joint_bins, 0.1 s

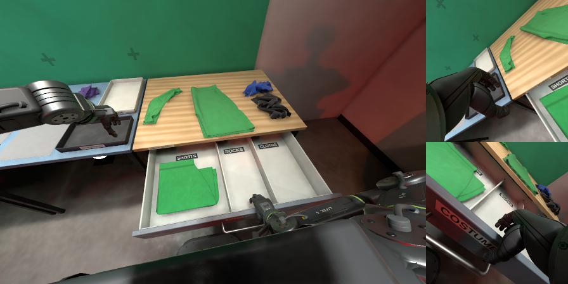R joints 37 67 -115 142 -24 -78 106, 229 -205 112, 0 0 -100, 100 0 0, 60, tips 13 3 104, 18 75 106, 4 76 105, -10 76 102, -23 77 91. L joints 131 59 -135 119 67 -57 72, 518 258 379, 0 0 -100, -100 -9 0, 45, tips 12 -11 105, 18 -68 105, 3 -68 105, -11 -69 102, -23 -71 92. Torso joints 703. Base. Head -10 52. Camera 127 -13 736, 61 -11 -79, -17 -98 0

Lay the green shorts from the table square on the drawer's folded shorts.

129 128 127 129 128 127 128 190 128 128 128 128 128 128 128 128 128 128 128 128 128 128 128 128 128 128 128 129 128 127 142 128 128 128 128 128 128 128 128 128 128 128 128 128 128 128 135 128 128 128 128 128
